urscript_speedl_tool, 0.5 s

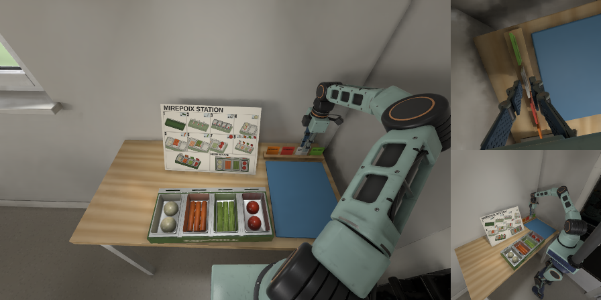R 368 637 608, -1 100 0, -2 0 -100, 19. Base. Camera 1580, 0 74 67, 100 0 0

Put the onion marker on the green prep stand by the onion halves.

speedl(in_tool([0.000, 0.000, 0.019, 0.00, 0.00, 0.00]), a=5)
rq_move(221)
set_base([0.000, 0.000, 0.000])
